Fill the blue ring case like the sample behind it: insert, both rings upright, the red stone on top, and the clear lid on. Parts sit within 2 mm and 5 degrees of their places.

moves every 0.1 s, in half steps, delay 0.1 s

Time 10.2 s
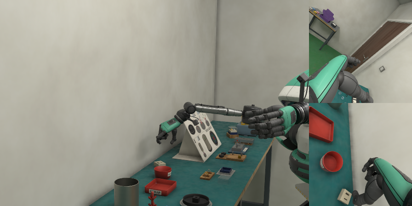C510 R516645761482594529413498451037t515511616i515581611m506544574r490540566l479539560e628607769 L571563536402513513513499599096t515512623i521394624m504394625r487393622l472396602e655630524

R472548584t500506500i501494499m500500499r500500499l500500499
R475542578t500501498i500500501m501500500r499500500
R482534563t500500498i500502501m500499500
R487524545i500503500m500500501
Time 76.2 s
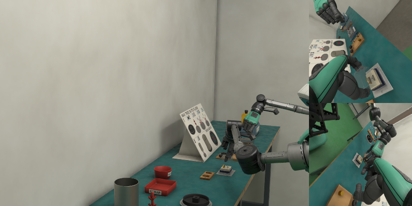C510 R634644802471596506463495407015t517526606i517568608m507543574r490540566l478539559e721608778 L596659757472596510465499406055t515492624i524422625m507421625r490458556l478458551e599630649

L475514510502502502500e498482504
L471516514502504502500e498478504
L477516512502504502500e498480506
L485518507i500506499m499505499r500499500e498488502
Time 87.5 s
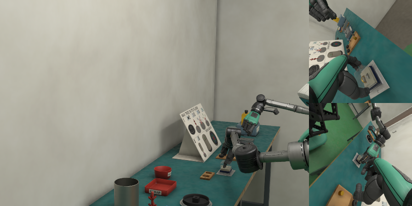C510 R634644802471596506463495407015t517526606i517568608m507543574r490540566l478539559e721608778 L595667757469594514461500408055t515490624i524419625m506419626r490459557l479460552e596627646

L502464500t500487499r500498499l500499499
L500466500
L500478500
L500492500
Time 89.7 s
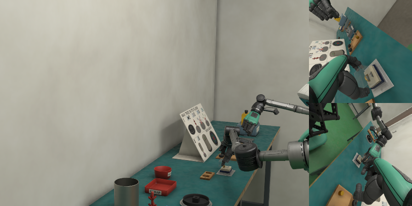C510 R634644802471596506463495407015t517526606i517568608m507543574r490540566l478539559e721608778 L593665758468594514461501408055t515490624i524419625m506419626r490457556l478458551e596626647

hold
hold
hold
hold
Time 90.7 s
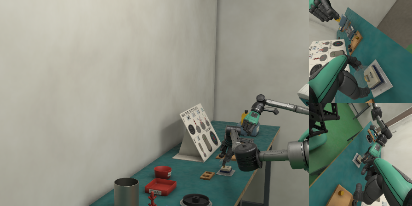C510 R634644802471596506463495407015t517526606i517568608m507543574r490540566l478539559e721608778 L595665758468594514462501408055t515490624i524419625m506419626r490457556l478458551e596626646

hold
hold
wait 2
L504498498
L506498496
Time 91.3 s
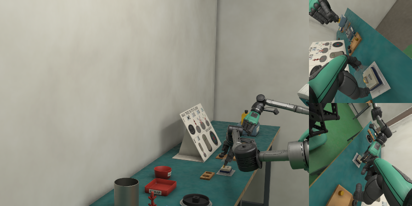C510 R634644802471596506463495407015t517526606i517568608m507543574r490540566l478539559e721608778 L596664757468594514461501408055t515490624i524419625m506419626r490457556l478458551e596626646

L506498496
L504500496
L504500498
L502500498
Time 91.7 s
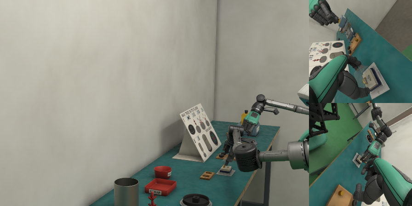C510 R634644802471596506463495407015t517526606i517568608m507543574r490540566l478539559e721608778 L598664757468594514461501408055t515490624i524419625m506419626r490457556l478458551e595626645

hold
hold
hold
hold
hold
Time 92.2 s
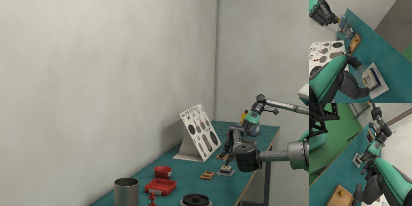C510 R634644802471596506463495407015t517526606i517568608m507543574r490540566l478539559e721608778 L598664756468594514461501408055t515490624i524419625m506419626r490457556l478458551e595626645

L498498500
L496498502
L498498500
L502500498
L504500498
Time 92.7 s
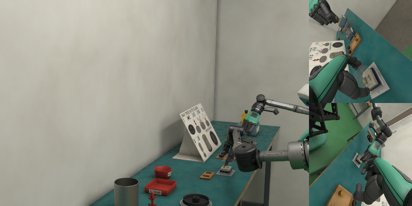C510 R634644802471596506463495407015t517526606i517568608m507543574r490540566l478539559e721608778 L597664757468594514461501408055t515490624i524419625m506419626r490457556l478458551e595626645

hold
hold
hold
hold
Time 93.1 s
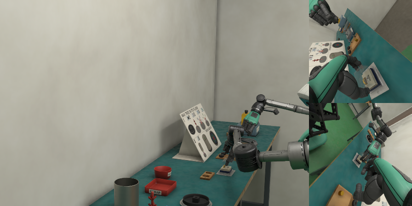C510 R634644802471596506463495407015t517526606i517568608m507543574r490540566l478539559e721608778 L598664757468594514461501408055t515490624i524419625m506419626r490457556l478458551e595626645

L502498498
hold
hold
hold
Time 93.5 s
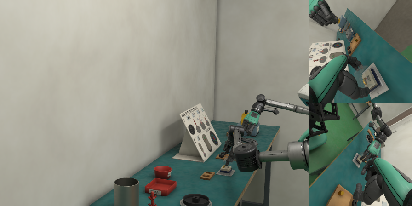C510 R634644802471596506463495407015t517526606i517568608m507543574r490540566l478539559e721608778 L598664756468594514461501408055t515490624i524419625m506419626r490457556l478458551e595626645

L496494502
L490488505
L475488510
L463496516
L463506516
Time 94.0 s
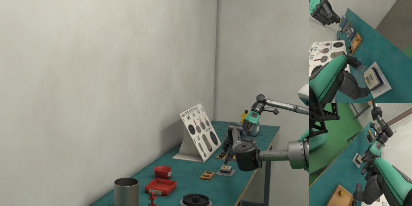C510 R634644802471596506463495407015t517526606i517568608m507543574r490540566l478539559e721608778 L596663757468594514461501408055t515490624i524419625m506419626r490457556l478458551e596625646

L473512512
hold
L498502502
hold
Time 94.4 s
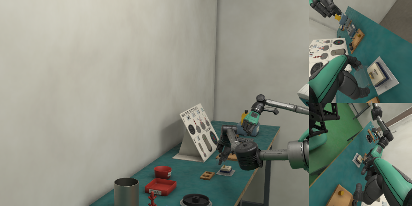C510 R634644802471596506463495407015t517526606i517568608m507543574r490540566l478539559e721608778 L590664760468594514461501408055t515490624i524419625m506419626r490457556l478458551e597626649

hold
hold
L498500500
L496498502
L496498502
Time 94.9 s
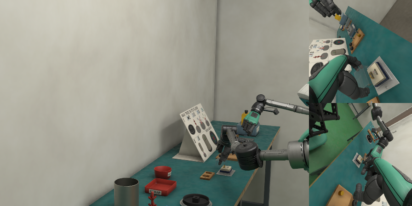C510 R634644802471596506463495407015t517526606i517568608m507543574r490540566l478539559e721608778 L589665760468594514462501408055t515490624i524419625m506419626r490457556l478458551e597626649

L496498502
hold
L496498500
L498498500
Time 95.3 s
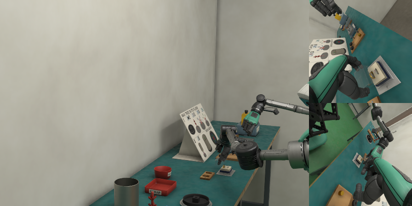C510 R634644802471596506463495407015t517526606i517568608m507543574r490540566l478539559e721608778 L589664760468594514461501408055t515490624i524419625m506419626r490457556l478458551e598625649

hold
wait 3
L504494498
L510488495
L525488488
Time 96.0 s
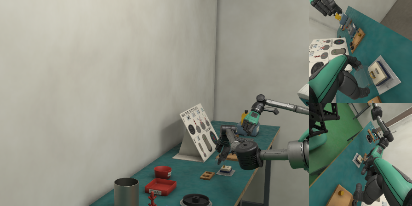C510 R634644802471596506463495407015t517526606i517568608m507543574r490540566l478539559e721608778 L589664760468594514461501408055t515490624i524419625m506419626r490457556l478458551e598625649

L537494482e489496483
L537506484
L527510488
L515510493
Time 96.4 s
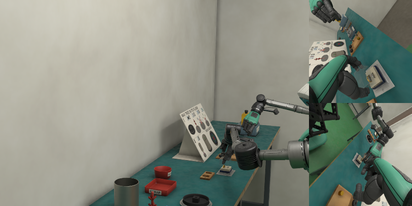C510 R634644802471596506463495407015t517526606i517568608m507543574r490540566l478539559e721607778 L595663758468594514462501408055t515490624i524419625m506419626r490457556l478458551e596625646

hold
L500500500
hold
hold
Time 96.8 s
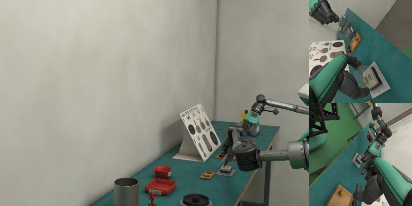C510 R634644802471596506463495407015t517526606i517568608m507543574r490540566l478539559e721607778 L597664757468594514462501408055t515490624i524419625m506419626r490457556l478458551e596626645

L502498498
L504498498
L504500498
L504500496
L504500496
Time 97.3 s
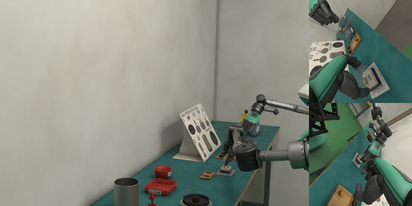C510 R634644802471596506463495407015t517526606i517568608m507543574r490540566l478539559e721607778 L597664757468594514461501408055t515490624i524419625m506419626r490457556l478458551e596626645

hold
hold
L502498500
hold
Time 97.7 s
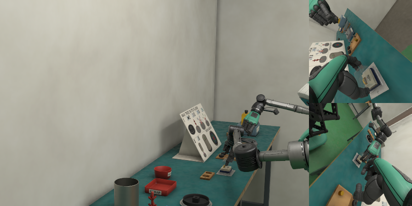C510 R634644802471596506463495407015t517526606i517568608m507543574r490540566l478539559e721607778 L598664756468594514461501408055t515490624i524419625m506419626r490457556l478458551e595626645

hold
hold
L496492500
L490488503
L475490510
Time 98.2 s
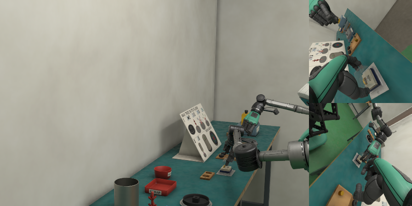C510 R634644802471596506463495407015t517526606i517568608m507543574r490540566l478539559e721607778 L598664757468594514461501408055t515490624i524419625m506419626r490457556l478458551e595626645

L463496518
L465504516
L475510512
L488510505500500500500
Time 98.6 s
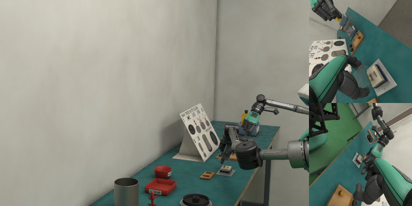C510 R634644802471596506463495407015t517526606i517568608m507543574r490540566l478539559e721607778 L591663759468594514461501408055t515490624i524419625m506419626r490457556l478458551e597625648

hold
hold
hold
hold
L496500502
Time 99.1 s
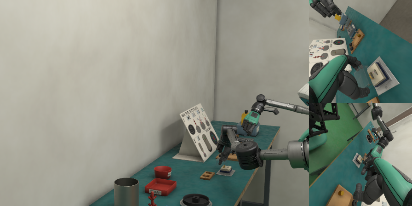C510 R634644802471596506463495407015t517526606i517568608m507543574r490540566l478539559e721607778 L590664760468594514461501408055t515490624i524419625m506419626r490457556l478458551e597625649

L494500502
L494500502
L496498502
hold
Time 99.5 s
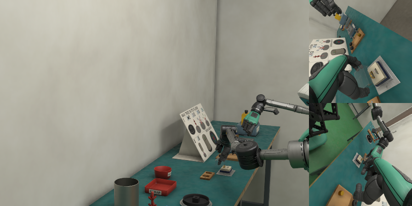C510 R634644802471596506463495407015t517526606i517568608m507543574r490540566l478539559e721607778 L589665760468594514461501408055t515490624i524419625m506419626r490457556l478458551e598625649

hold
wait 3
L502494498
L508488495
L525488488
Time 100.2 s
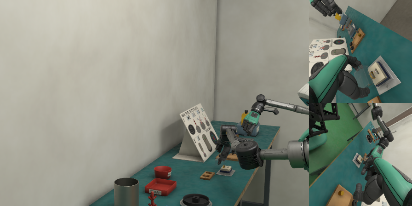C510 R634644802471596506463495407015t517526606i517568608m507543574r490540566l478539559e721607778 L589664760468594514461501408055t515490624i524419625m506419626r490457556l478458551e598625649

L539494483
L537504484
L525510490
L512510495
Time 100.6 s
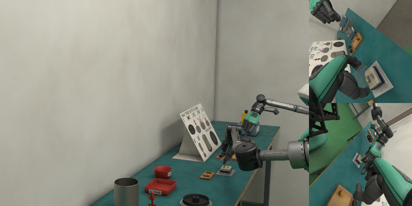C510 R634644802471596506463495407015t517526606i517568608m507543574r490540566l478539559e721607778 L595663757468594514462501408055t515490624i524419625m506419626r490457556l478458551e596626646

hold
Lt502487499i499506500m500507498
hold
hold
